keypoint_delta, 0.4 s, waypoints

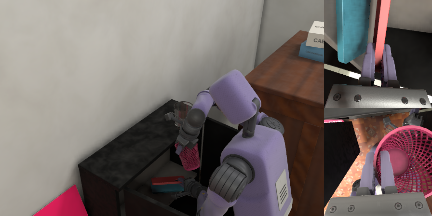R 62 773 972, -27 94 21, 59 -1 81, 7. L 81 1095 1144, -50 34 79, -4 -93 37, 8. Camera 1584, 0 52 85, 100 1 0

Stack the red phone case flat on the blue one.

R500500500503500504497500497 L499516504501507496500493502
